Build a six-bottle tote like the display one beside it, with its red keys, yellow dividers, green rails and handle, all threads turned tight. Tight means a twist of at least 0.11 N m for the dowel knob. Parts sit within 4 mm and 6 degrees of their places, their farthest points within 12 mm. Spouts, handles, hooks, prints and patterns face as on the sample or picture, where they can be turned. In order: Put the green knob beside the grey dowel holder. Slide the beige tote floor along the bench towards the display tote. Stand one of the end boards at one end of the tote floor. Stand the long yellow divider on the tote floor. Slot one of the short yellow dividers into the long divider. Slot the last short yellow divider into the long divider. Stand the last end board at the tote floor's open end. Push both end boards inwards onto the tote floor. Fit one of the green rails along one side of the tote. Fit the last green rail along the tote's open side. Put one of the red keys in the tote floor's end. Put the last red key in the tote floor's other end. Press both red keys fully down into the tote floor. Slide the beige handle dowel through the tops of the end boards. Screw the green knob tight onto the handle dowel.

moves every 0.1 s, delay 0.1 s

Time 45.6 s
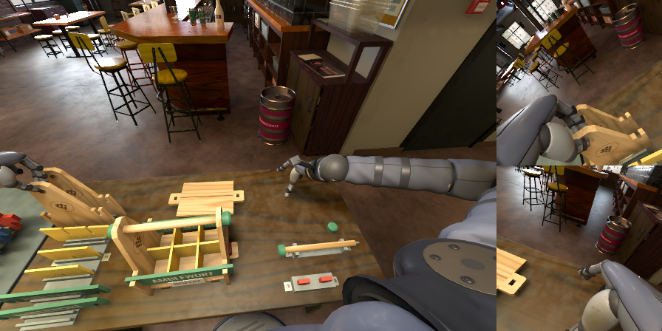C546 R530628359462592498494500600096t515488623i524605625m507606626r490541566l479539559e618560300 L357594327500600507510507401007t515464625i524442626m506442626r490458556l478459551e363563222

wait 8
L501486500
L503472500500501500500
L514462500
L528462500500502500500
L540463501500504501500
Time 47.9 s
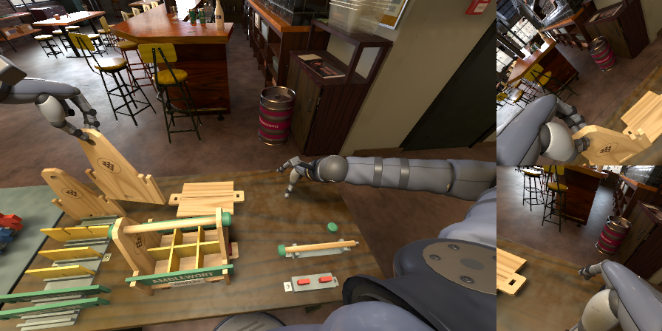C546 R530629359462592498494500600096t515488623i524605625m507606626r490541566l479539559e618560300 L413555334501600507486507401007t515464625i524442626m506442625r490458556l478459551e369551249

L553487513500511500500e521489534
L553490514500511500500e524489534
L553493515500512499500e525492532
L553496516501513499500e527493531
L552500517501514500500
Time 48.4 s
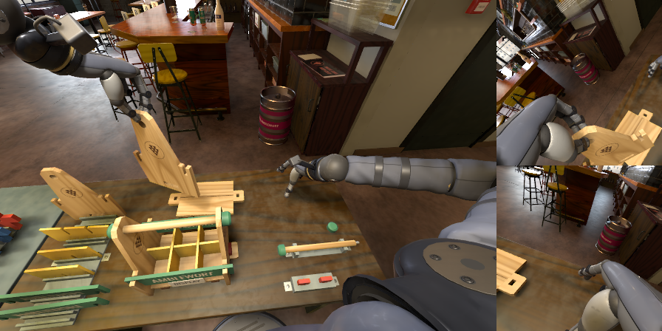C546 R530628359462592498494500600096t515488623i524605625m507606626r490541566l479539559e618560300 L442549342503600506466507406007t515464624i524443625m507442626r490457556l478459551e381545268

L552503517500516500500
L552506517500517500500
L550511517500518500500
L547515517501519499500
L542519516501519499500
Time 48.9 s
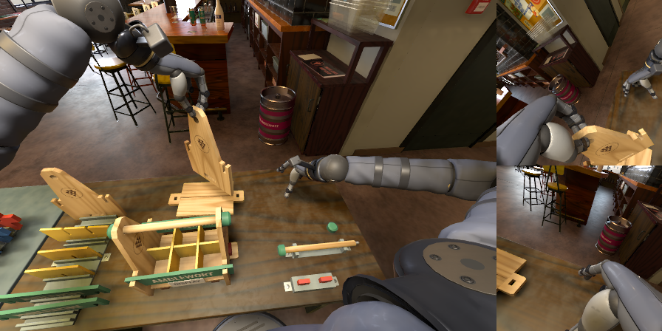C546 R530629359462592498494500600096t515488623i524605625m507606626r490541566l479539559e618560300 L469553352504600505438506421007t515465624i524443625m507442626r490457556l478459551e398545283

L537522514500519500500
L533524513500519500500
L530526511500519499500
L525528510501519499500
L521530508501519500500e521507507
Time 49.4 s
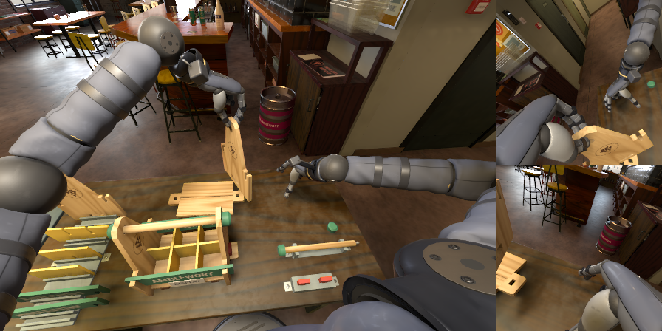C546 R530629359462592498494500600096t515488623i524605625m507606626r490541566l479539559e618560300 L488566359506600503415507448007t515465624i524443625m507442626r490457556l478459551e415551292

L518532507500519500500e519502505
L514532506500519500500e519499505
L511534504500519499500e518502504
L508533503501518499500e517501504
L505527501501514500500e514500503
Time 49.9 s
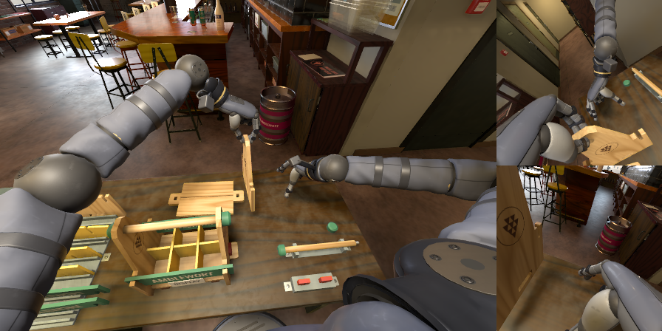C546 R530628359462592498494500600096t515488623i524605625m507606626r490541566l479539559e618560300 L497584362507600501402507481007t515465624i524443625m507442626r490457556l478459551e426553296

L502519500501510500500e511500503
L500510500500506500500e508500501
hold
L500499499t503481494i498508497
hold
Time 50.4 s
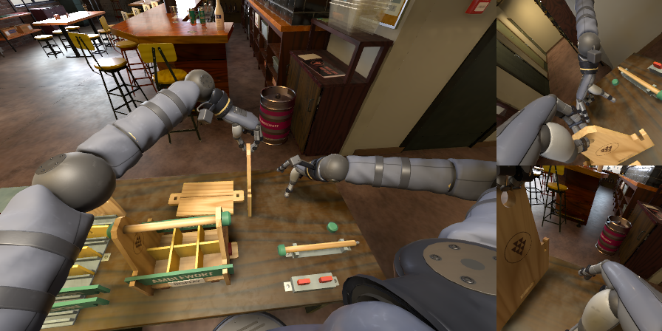C546 R530628359462592498494500600096t515488623i524605625m507606626r490541566l479539559e618560300 L498591363507600500400507494007t515465624i524443625m507442626r490457556l478459551e432554297

hold
hold
hold
hold
hold
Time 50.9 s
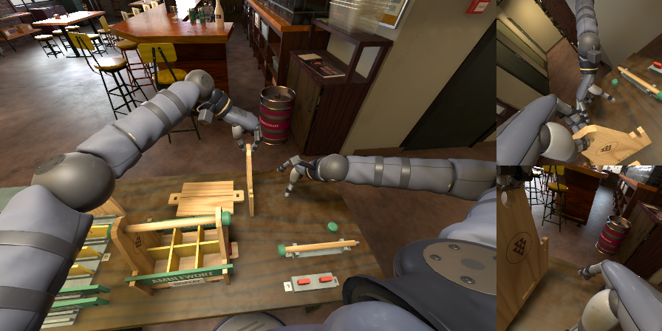C546 R530628359462592498494500600096t515488623i524605625m507606626r490541566l479539559e618560300 L498591363507600500400507494007t516464625i523442625m507442626r490457556l478459551e431554297

hold
hold
hold
hold
hold
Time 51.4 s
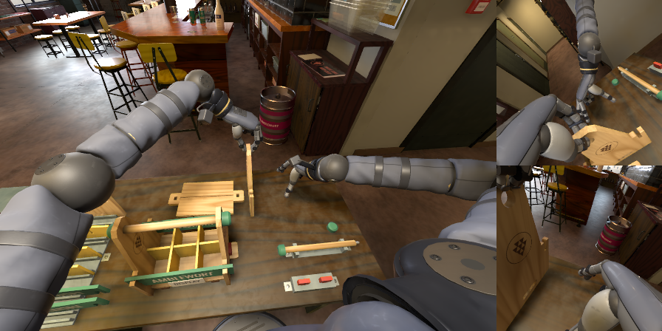C546 R530628359462592498494500600096t515488623i524605625m507606626r490541566l479539559e618560300 L498591363507600500400507494007t516464625i523442625m507442626r490457556l478459551e431554297

hold
hold
L498502499500500501500
L496505499501501502500e497497500
L494507498501502502500e495498499
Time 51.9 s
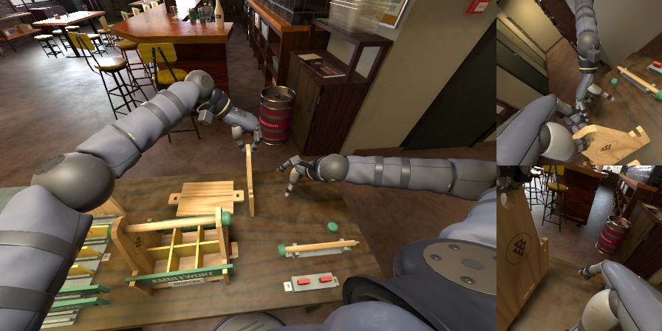C546 R530628359462592498494500600096t515488623i524605625m507606626r490541566l479539559e618560300 L497592362506600500400506494007t516464625i523442625m507442626r490457556l478459551e431554297

L494506498e495498500
L495504498500501501500t501482493e496498499
L495501499e497497500
L496499500e497496499
L496500500e497494500
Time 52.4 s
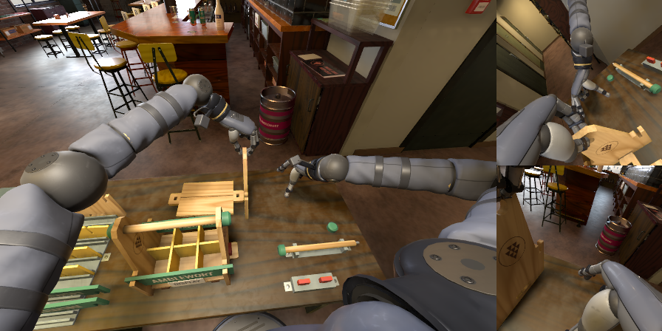C546 R530628359462592498494500600096t515488623i524605625m507606626r490541566l479539559e618560300 L494594362504600501400504496007t516464625i523442625m507442626r490457556l478459551e429553296

L496499500
L496499499
hold
hold
L500501500
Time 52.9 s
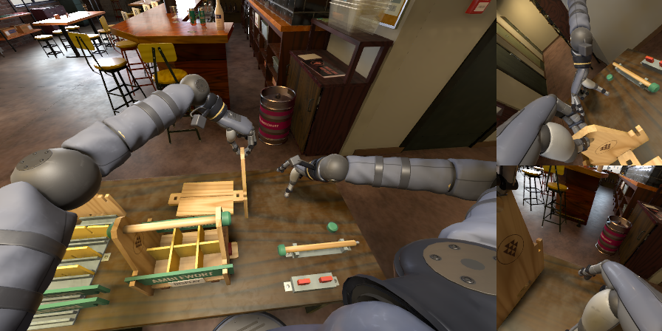C546 R530628359462592498494500600096t515488623i524605625m507606626r490541566l479539559e618560300 L493594362504600501400504496007t516464625i523442625m507442626r490457556l478459551e427551296

L500502500
L500502499
L500502499
hold
hold
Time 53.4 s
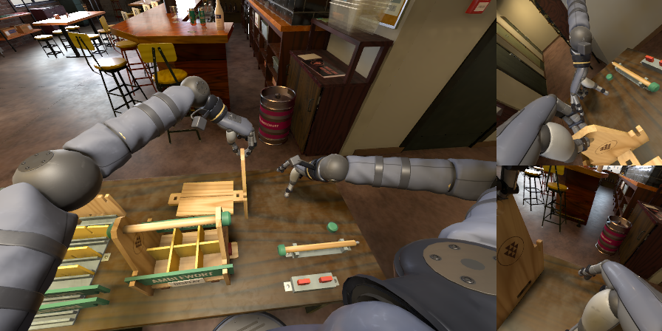C546 R530628359462592498494500600096t515488623i524605625m507606626r490541566l479539559e618560300 L493595362504600501400505496007t516464625i523442625m507442626r490457556l478459551e427552296

L501500500
L503500500
hold
hold
hold
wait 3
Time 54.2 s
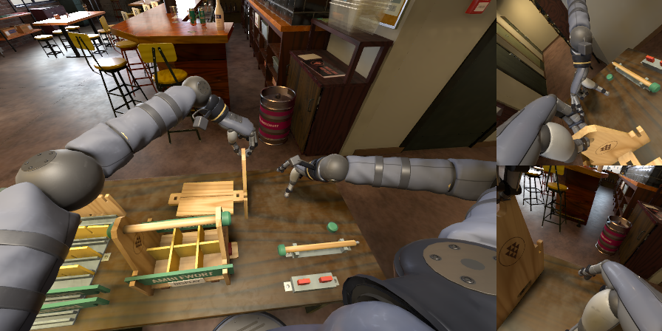C546 R530628359462592498494500600096t515488623i524605625m507606626r490541566l479539559e618560300 L494595362504600501400504496007t515464625i523442625m507442626r490457556l478459551e428552296

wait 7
Lt501485495i499507497m499507497
Lt500494498i500503499m499503499
Lt500501500i500499500m500499500
Lt500502500i500498500m500498500
Lt500503500i500496500m501497500
Lt500504500i500496500m500496500
Lt500510499i500489500m500489499r500502504l501502502
Li500492500r500501504l500502505
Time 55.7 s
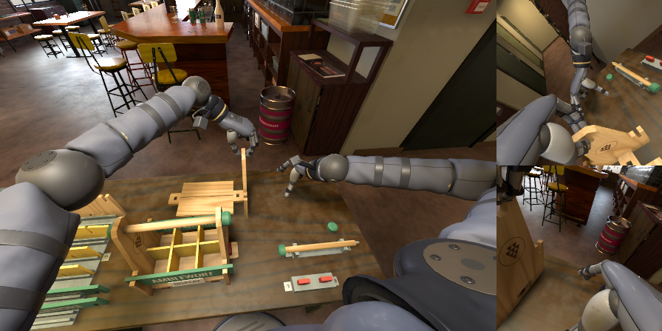C546 R530628359462592498494500600096t515488623i524605625m507606626r490541566l479539559e618560300 L494595362504600501400504496016t515469625i523437625m507438626r490457556l478459551e428552296

Lt500506500i500494500m499493500r500503504
Lr500501505
Lr500501505l501500502
Ll501500502
Lr500500502
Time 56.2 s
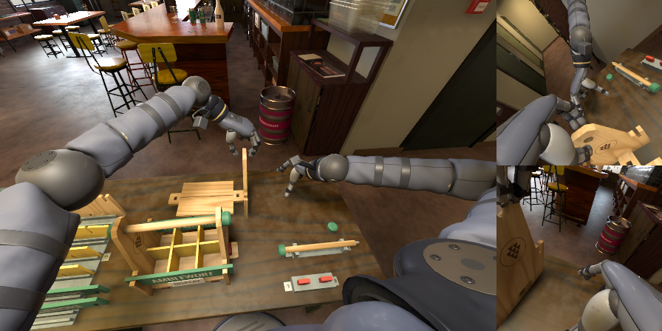C546 R530628359462592498494500600096t515488623i524605625m507606626r490541566l479539559e618560300 L494595362504600501400504496032t515477625i523430625m506429625r490460564l479461556e428552296

Lr500500502l500500502
Lr500500501
Ll500500502
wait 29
L500486499t500495500i500505500m500505500
L496475498500499500500
L479480494500492500500t500498500i501500500m500501500
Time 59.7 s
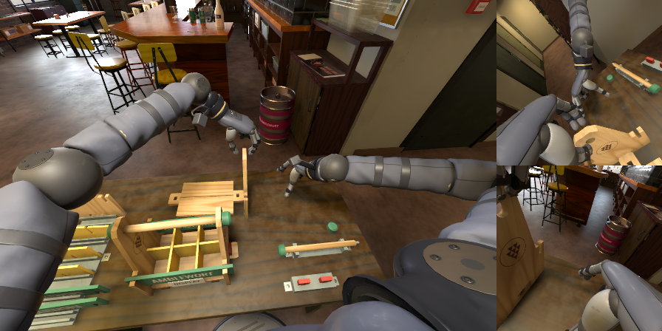C546 R530628359462592498494500600096t515488623i524605625m507606626r490541566l479539559e618560300 L493592362504600501400504496028t515475625i523432625m506432626r490460566l479461559e428551296

L461496488499486500500t500493499i500502500m500503499r500500499l500500499e446495483
L448506485499483500500t500499500i500501500m500501500r499500500l501500500
R498500499500500500500 L446510484499482500500m500502500r500500501
L447513483499481500500r500500501l500500501
R501500500 L449514483500481500500e450500466
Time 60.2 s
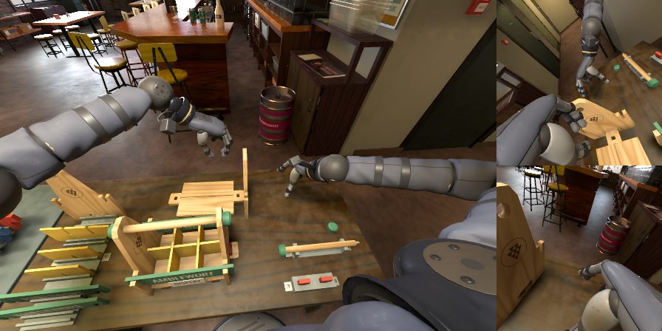C546 R530628359461592498494500600096t515488623i524605625m507606626r490541566l479539559e619560300 L471592355504600501405504469021t515471625i524435625m506434625r490460566l479461559e404549287

L450514483500482500500e456497465
L449513483499482501500e463497466
L448514484499482501500e466501464
L448515484499482500500e470501464
L449517484499482500500e473500463
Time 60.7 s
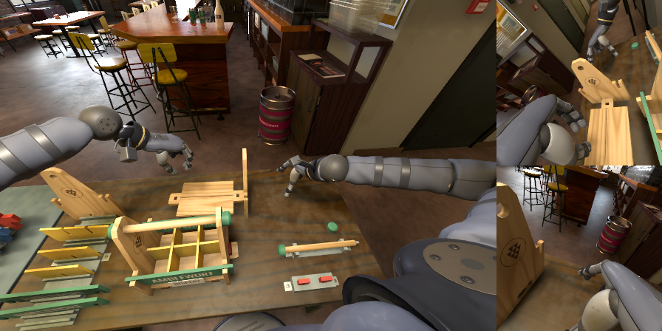C546 R530629359461592498494500600096t515488623i524605625m507606626r490541566l479539559e619560300 L443600346503600502421503438022t515471625i524435625m506435625r490460566l478461560e381549268

L449517484499482501500e477501464
L450516484500483501500e479503463
L450517484500483500500e482504464
L449518484499483500500e485503466
L449519484499483501500e487504468
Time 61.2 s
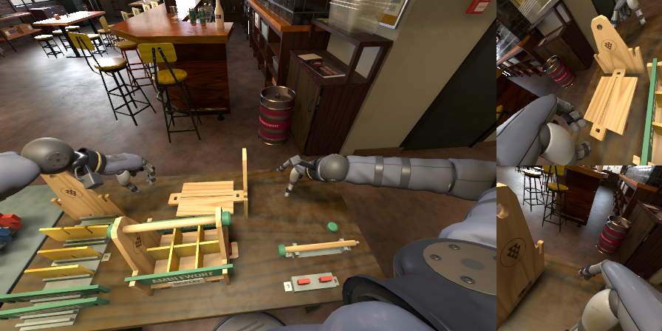C546 R530628359461592498494500600096t515488623i524605625m507606626r490541566l479539559e618560300 L416609337502600502446503416022t515471625i524435625m506435625r490460566l478461560e368550248

L450518484499484501500e490504469
L451519484499484500500e492505471
L450520484500484500500e494505474
L450520484500484501500
L450520484500484501500
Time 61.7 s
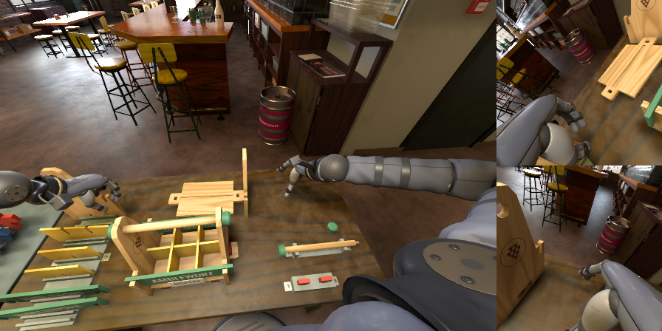C546 R530629359461592498494500600096t515488623i524605625m507606626r490541566l479539559e618560300 L389619329501600501473501404022t515471625i524435625m506435625r490460566l478461560e363552231

L451521484499484501500
L452519486499485501500
L455518487500487500500
L463515489500489500500
L474512491500492501500
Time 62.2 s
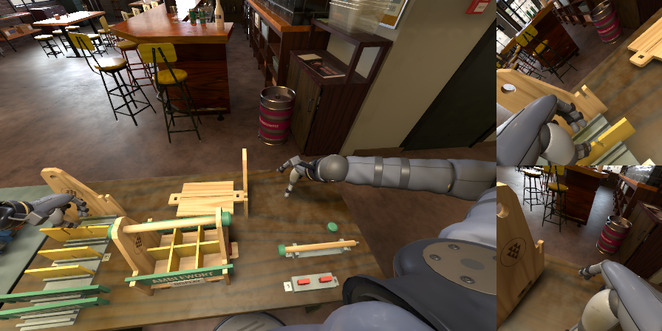C546 R530629359461592498494500600096t515488623i524605625m507606626r490541566l479539559e618560300 L363630320501600500500500400022t515471625i524435625m506435625r490460566l478461560e362556221

L486506495500496501500
hold
hold
hold
hold
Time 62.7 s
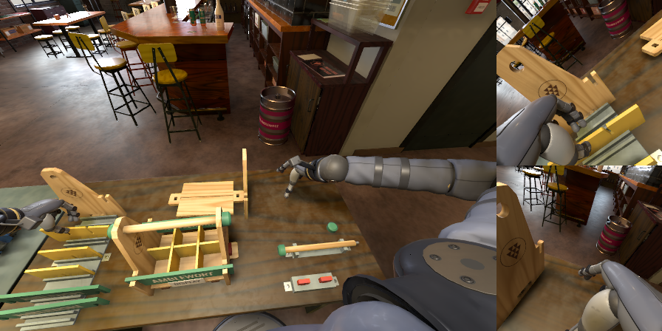C546 R530629359461592498494500600096t515488623i524605625m507606626r490541566l479539559e618560300 L358632319500600500506500400022t515471625i524435625m506435625r490460566l478461560e362557220

hold
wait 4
L500508500
L500516500e500501508
L499519500499499500500e501502508
L499514501
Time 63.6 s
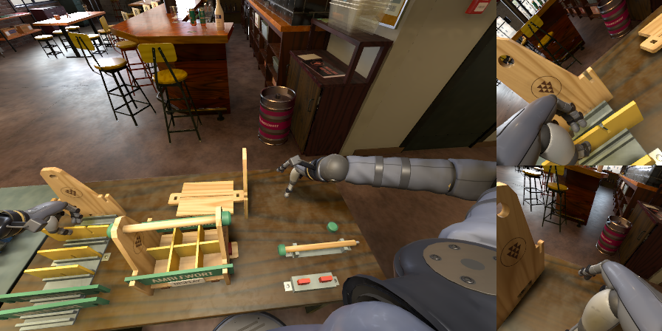C546 R530628359461592498494500600096t515488623i524605625m507606626r490541566l479539559e619560300 L358636319500600500506500400022t515471625i524435625m506435625r490460566l478461560e362556221

L500509500500500500500
hold
L500500500
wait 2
Lt500497500i500502500m500503500
Lt500494500i500505500m500505500
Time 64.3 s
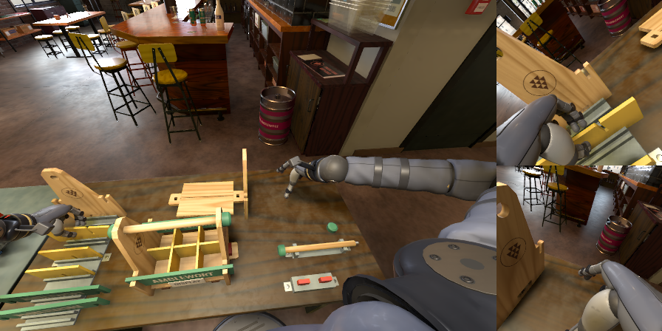C546 R530629359461592498494500600096t515488623i524605625m507606626r490541566l479539559e618560300 L358640319500600500506500400022t515471625i524435625m506435625r490460566l478461560e362559223

Lm500505500
Lt500494500i500505500m500505500
Lt500495500i500505500m500505500
Lt500495500i500505500m500505500
Lt500495500i500505500m500505500
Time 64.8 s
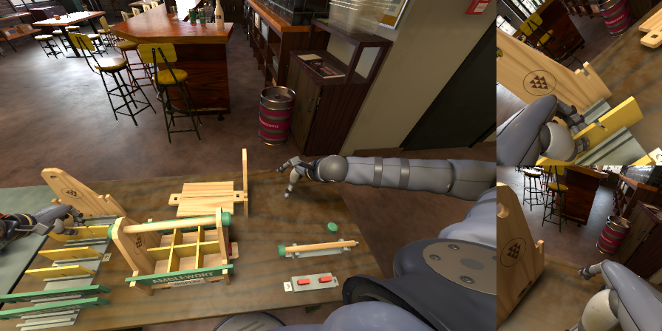C546 R530629359461592498494500600096t515488623i524605625m507606626r490541566l479539559e618560300 L358640319500600500506500400006t515463625i524442626m506443625r490460566l478461560e362559223

Lt500499500i500505500m500503500
Lt500496498i500502499m500502499
Lt501489496i499504498m500504497r500500498l501500498
Lt502481493i498506497m499507496r500500497l501500497
Lt502480493i498508497m499508496
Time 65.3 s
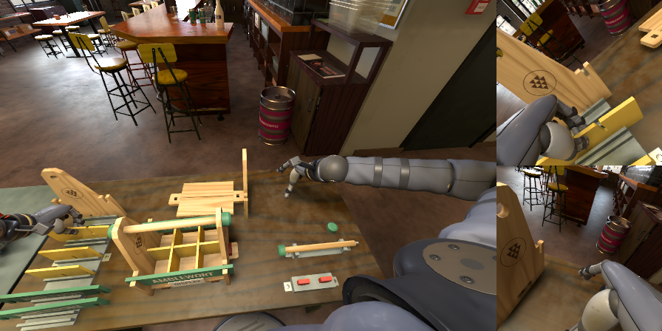C546 R530629359461592498494500600096t515488623i524605625m507606626r490541566l479539559e618560300 L358640319500600500506500400002t515462625i524445625m507445625r490460566l479461559e362559222

Lt502482493r500500497l501500497
Lr500500497
Lm500509496l500500498
Lr500500497l500500498
hold
Li498509497r500499497l500499498
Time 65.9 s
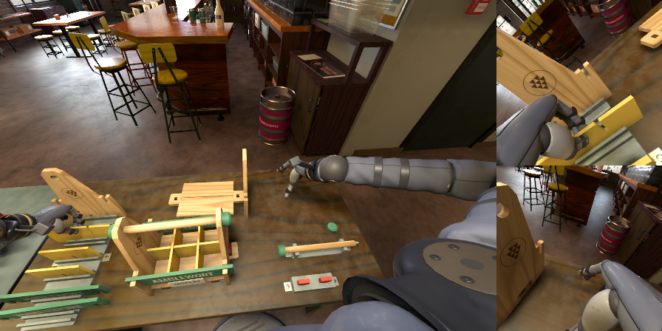C546 R530629359461592498494500600096t515488623i524605625m507606626r490541566l479539559e618560300 L358640319500600500506500400001t515461624i524444625m507445625r490460560l479461554e362559223

hold
hold
Lr500499498l500499498
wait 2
L500486500r499499499l500499499
L503473500
L516472504499500500500
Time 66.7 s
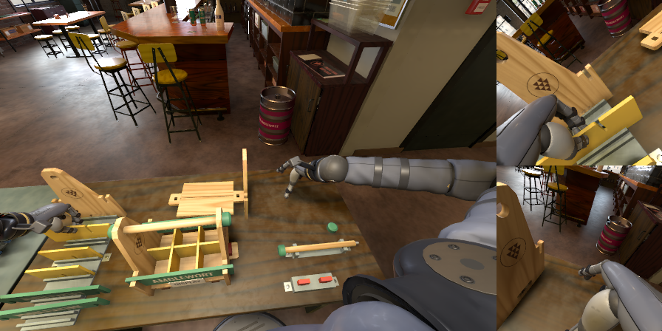C546 R530629359461592498494500600096t515488623i524605625m507606626r490541566l479539559e619560300 L358636319500600500506500400001t516461624i524445626m507445625r490458556l478458551e362558222

L533479509497500500500
L545487515496500500500
L550493518495500499500e503495527
L552496519495500499500e505494533
L552496520495500500500
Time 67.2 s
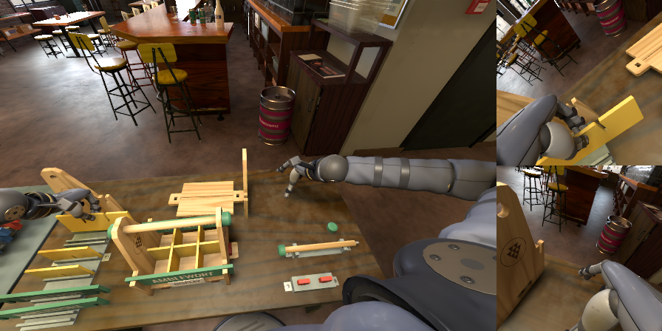C546 R530629359461592498494500600096t515488623i524605625m507606626r490541566l479539559e618560300 L378627325501600494506494400001t516461624i524445626m507445625r490458556l478458551e362554227

L552497521495500500500
L551498522495500500500
L550499523495500499500
L550500524495500499500e522499546
L550501525495500500500e525498545
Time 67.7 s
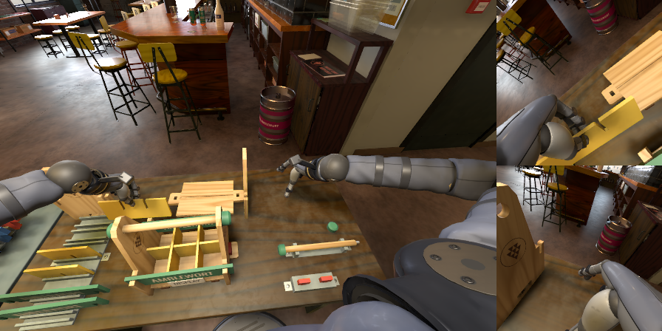C546 R530628359461592498494500600096t515488623i524605625m507606626r490541566l479539559e619560300 L406626337501599484506484401001t516461624i524445626m507445625r490458556l478458551e369553249

L549501526495500500500e530499546
L549503526495500500500
L548503528495500500500
L547504528495500499500
L546504529495500499500
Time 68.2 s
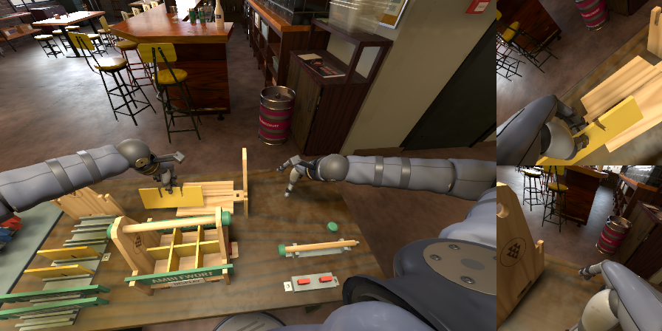C546 R530628359461592498494500600096t515488623i524605625m507606626r490541566l479539559e618560300 L432628351501597474506474404001t516461624i524445626m507445625r490458556l478458551e385555273

L544506529495500500500e548506533
L542507528496500500500e550506529
L533506523497500500500
L524504517498500500500
L511502509499500500500
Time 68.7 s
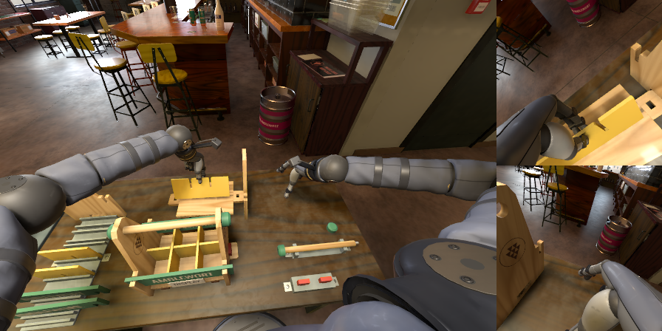C546 R530629359461592498494500600096t515488623i524605625m507606626r490541566l479539559e618560300 L453632365502594466506466406001t516461624i524445626m507445625r490458556l478458551e410559290

L503500502
hold
hold
hold
hold
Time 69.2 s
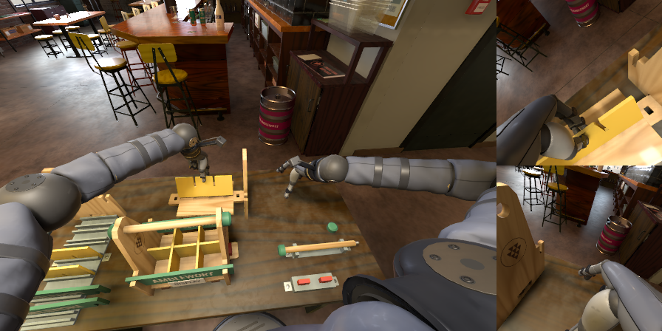C546 R530629359461592498494500600096t515488623i524605625m507606626r490541566l479539559e618560300 L455632366502594466506466406001t516461624i524445626m507445625r490458556l478458551e415561292

hold
hold
hold
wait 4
L499504499502500499500
L499509498504501499500
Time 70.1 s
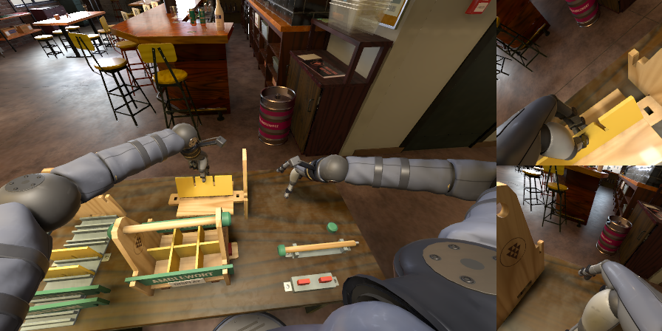C546 R530629359461592498494500600096t515488623i524605625m507606626r490541566l479539559e618560300 L455632366502594466506466406001t516461624i524445626m507445625r490458556l478458551e415561292

L499509498
L500505499502500500500
L500502501501500500500
L500502502t501484494i498509496r500499500
L500502502
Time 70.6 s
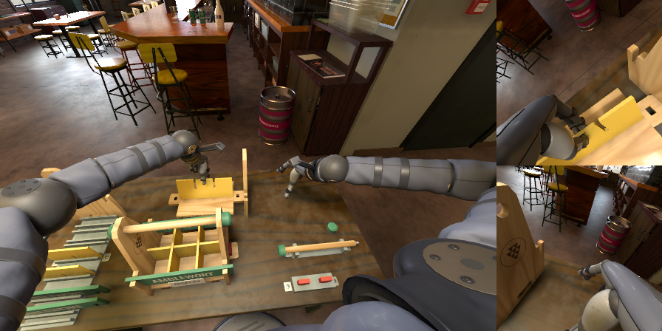C546 R530629359461592498494500600096t515488623i524605625m507606626r490541566l479539559e618560300 L455635366503595470505470405001t516461624i524445626m507445625r490458556l478458551e413562291

L500501501501500500500
L500499496506500500500
L500498491512500501500
L500498487516500501500e473491489
L500498486516500501500
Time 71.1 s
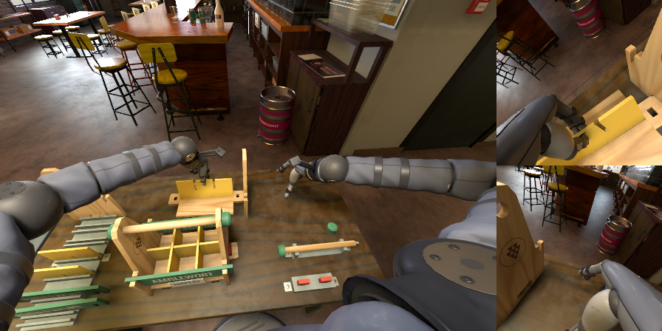C546 R530629359461592498494500600096t515488623i524605625m507606626r490541566l479539559e618560300 L455635365502598481505481402001t515461624i523445625m507445625r490457556l478458551e408562289

L500499486515500501500
L501500487514500500500
L501501491509500500500
L500500496
hold
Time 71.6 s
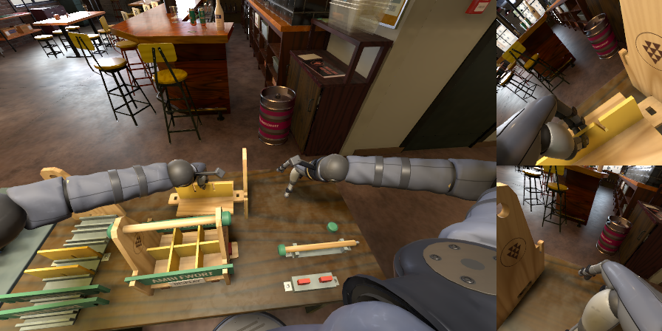C546 R530628359461592498494500600096t515488623i524605625m507606626r490541566l479539559e619560300 L456635360500600504505504400001t515461624i523445625m507445625r490457556l478458551e398561283

L500500500
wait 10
Lt501492498i499504499m499505498
Lt501500500i500501500m500501500
Lt500501500i500498500m500498500
Lt500502500i500497500m500497500
L500501500t500503500i500496500m500496500
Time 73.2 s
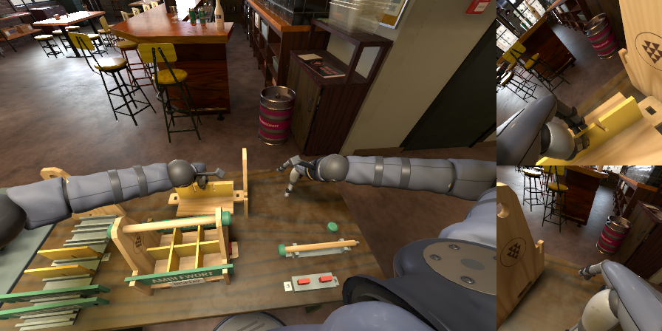C546 R530628359461592498494500600096t515488623i524605625m507606626r490541566l479539559e618560300 L455635360500600504505504400004t515463625i524443626m507444626r490457556l478458551e398561283

Lt500508500i500492500m500492500r500501502l500501501
Lt500508500m500492500r500501504l501503503
Ll500501504
Lm499498500r500501507l500501503
Lr500501505l501501506
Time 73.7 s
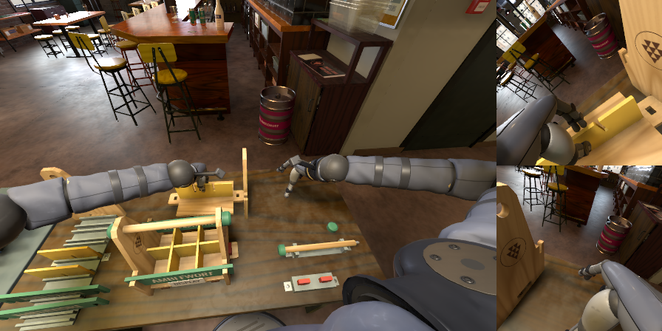C546 R530628359461592498494500600096t515488623i524605625m507606626r490541566l479539559e618560300 L455635360500600504505504400021t515471625i523435625m507434626r490458560l478460554e398561283

Lr500501505
Lr500500502
hold
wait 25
L500486500
L497472498e494481498
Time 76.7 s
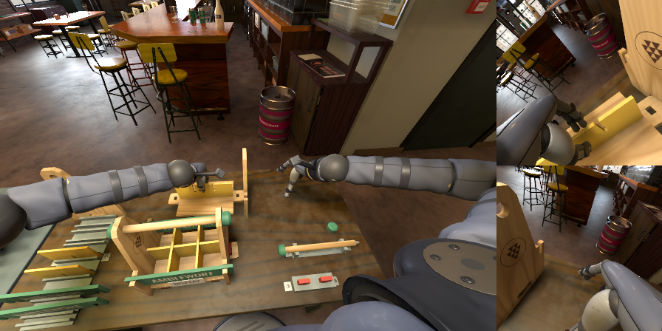C546 R530628359461592498494500600096t515488623i524605625m507606626r490541566l479539559e618560300 L455635360500600504505504400022t515472625i523435625m506434626r490459566l479461559e398561283

L483471488499503500500e479476487
L469478477497506501500e470479478
L458485471496506501500e463483469
L454488470496506501500e464484464
L453494469496505501500e465488460
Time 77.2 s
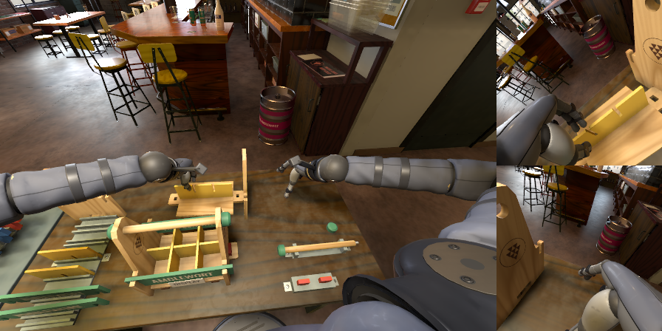C546 R530629359461592498494500600096t515488623i524605625m507606626r490541566l479539559e618560300 L444623352499600501499501400022t515472625i523435625m506434626r490459566l479461559e386551274

L454494470497505501500e468489458
L454497471497504501500e473492459
L452498471497503501500e476494458
L451501471498502501500e479497457
L452502471e482498456
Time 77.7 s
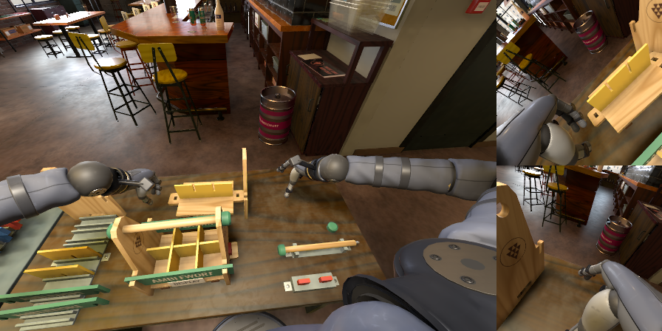C546 R530628359461592498494500600096t515488623i524605625m507606626r490541566l479539559e618560300 L419620335497600496491495401022t515472625i523435625m506434626r490459566l479461559e370546252

L452504471499501500500
L453504471498500500500
L453506471
L453507471500498500500
L453509469500497500500e496505459
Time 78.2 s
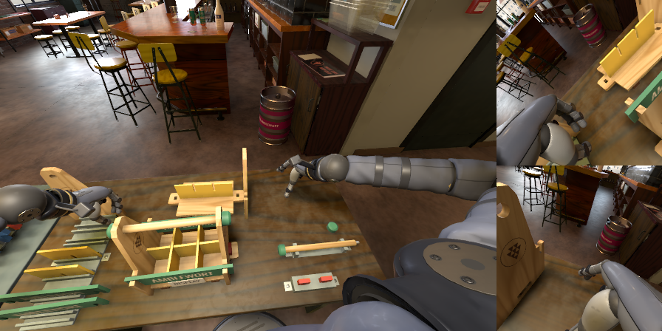C546 R530628359461592498494500600096t515488623i524605625m507606626r490541566l479539559e618560300 L393622319497600494490494401022t515472625i523435625m506434626r490459566l479461559e362547228

L454510468501496500500e499503461
L455511468501495500500
L456512467502494500500
L459512466502493499500
L463512466503492499500
